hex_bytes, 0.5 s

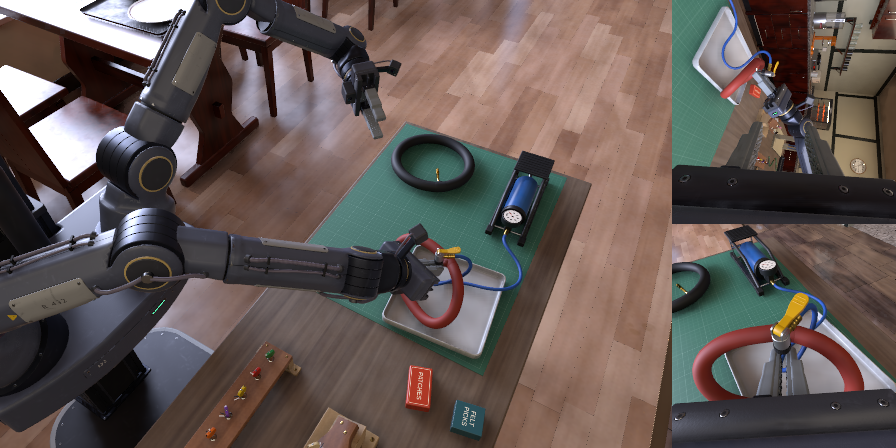R 182 772 583, 67 57 47, 57 0 -82, 5. L 81 623 836, 27 25 -93, 3 -97 -26, 46. Camera 875, -1 74 67, 100 1 0

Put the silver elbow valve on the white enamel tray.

5B28FD960800800800FFF80080080180080080093C
